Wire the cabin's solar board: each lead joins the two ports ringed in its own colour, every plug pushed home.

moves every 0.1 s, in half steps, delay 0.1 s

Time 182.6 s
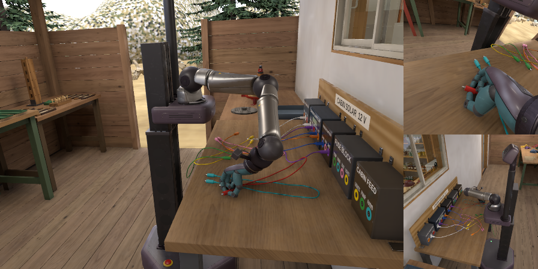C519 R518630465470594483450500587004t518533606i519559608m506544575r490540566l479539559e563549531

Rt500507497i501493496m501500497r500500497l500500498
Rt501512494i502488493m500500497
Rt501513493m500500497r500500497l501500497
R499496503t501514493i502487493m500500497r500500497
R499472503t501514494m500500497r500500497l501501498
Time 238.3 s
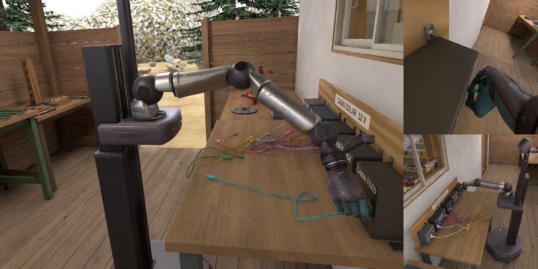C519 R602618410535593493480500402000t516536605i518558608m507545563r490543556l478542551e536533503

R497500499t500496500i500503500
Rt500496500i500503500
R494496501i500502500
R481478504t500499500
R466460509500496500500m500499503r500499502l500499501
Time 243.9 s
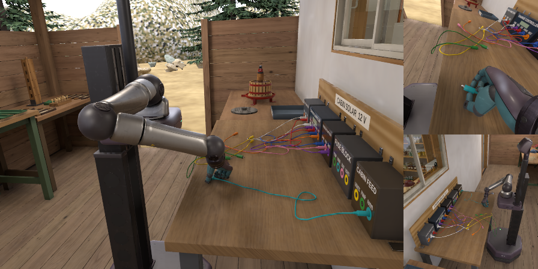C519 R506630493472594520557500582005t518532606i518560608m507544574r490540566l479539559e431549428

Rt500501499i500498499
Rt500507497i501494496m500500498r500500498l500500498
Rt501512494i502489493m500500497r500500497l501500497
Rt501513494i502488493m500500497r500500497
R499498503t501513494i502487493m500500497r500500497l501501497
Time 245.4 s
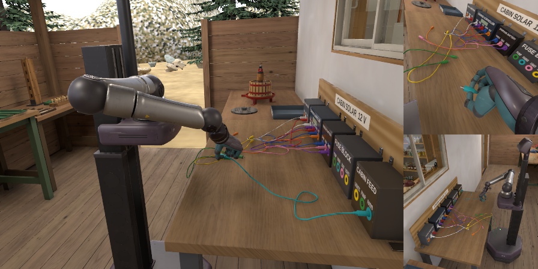C519 R520607492484594530588501547002t518534606i520557608m507544563r490541557l478541551e428529430

R570462493502570499500t502512494i502487493e592320559
R557472498502558499500t502514493i503486492e616308589
R545480501502548499500e645302628
R540482501502542499500t501509495i502491495e654316659
R545478497501544497500t500505497i501494497r499501499e646352669
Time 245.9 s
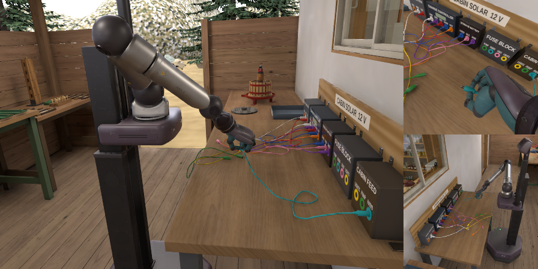C519 R534600491498594535600501501001t518534606i519557607m507545563r490543556l478541551e448492443

R554478493499552498500e629394665
R562480491498560497500e610428648
R567486490496564498500e599454634
R567492490496568498500t501507497i502492496e592472622
R568500492497568499500t501509495i502490494e589486617
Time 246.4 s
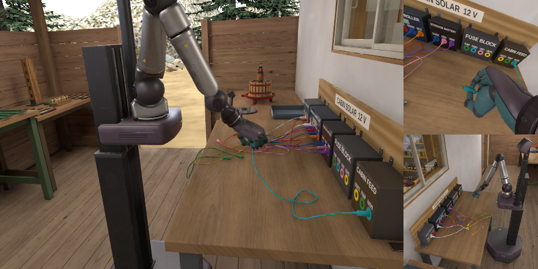C519 R546597490512594533593501464002t518534606i518557608m507545563r490543556l478542551e475470474

R566508493498570501500t501511494i502488493e589498621
R567514495498570501500t501512493i502487492
R566520498498568501500t501514493i503486492
R564524499498566501500
R561528501499564503500
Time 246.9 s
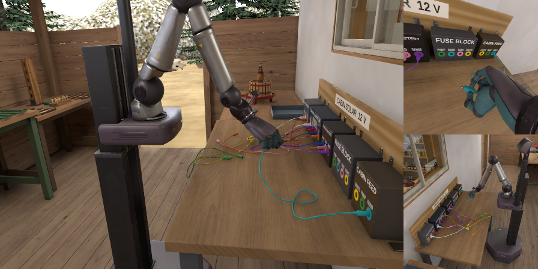C519 R561598487526594523565500424001t518534606i520557608m507545563r490543556l478542551e493469498

R561530501501562502500
R561530501500558500500e565554596
R561532501500558500500e560554546
R563534500500560500500t502511494i503489493e562558507
R573542498501570502500t501507497i501493496m500500499
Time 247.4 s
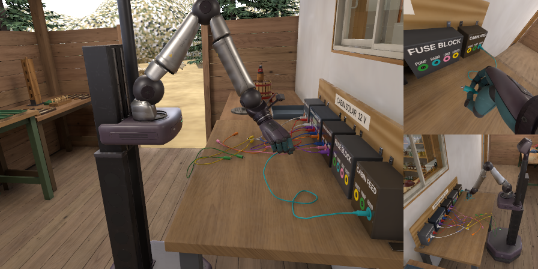C519 R575603486534594509527499404001t518534606i519557607m507545563r490543556l478542551e507478520

R581546495501570502500t501506497
R581548495503556501500t502508496i496492495
R566538493503536501500t502509495i501490495m500500501
R541524494t501511494i502489494
R519510496
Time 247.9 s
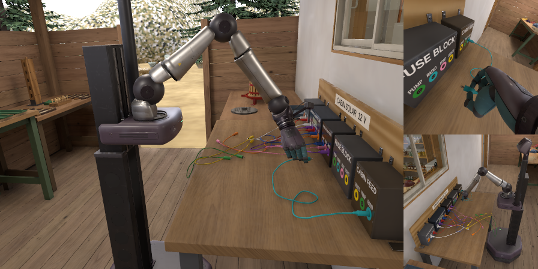C519 R591612484534594495486500401002t518534606i518557607m507545562r490543556l478542551e522494517

Rt500506497i501494497
hold
hold
Rt501505497
hold
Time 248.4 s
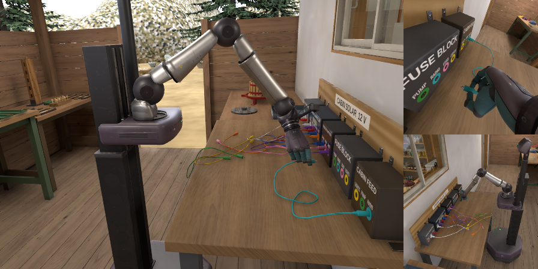C519 R594613484534594494483500401002t518534606i518557608m507545563r490543556l478542551e523497516

R498498497
hold
hold
hold
R517498494
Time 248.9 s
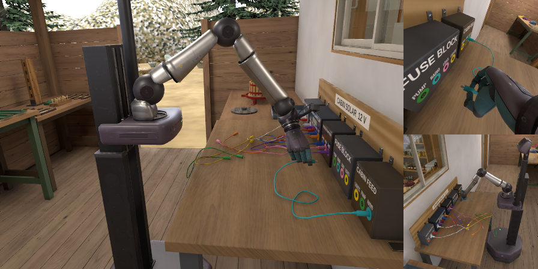C519 R594613484534594494483500401002t519534606i518557608m507545563r490543556l478542551e523497516

R540500490500502500500
R564504487
R574510483
R568518485
R551526488t500506497i502493496
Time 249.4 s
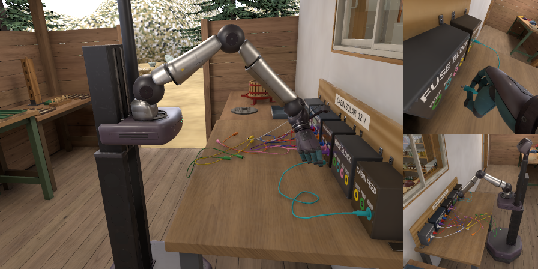C519 R604614482533594494482500402002t519534606i518557608m507545563r490543556l478542551e527502513

R533522492
R520512495t500505498i501493496
R517504497e508520502
R515500498e508518505
R511500498
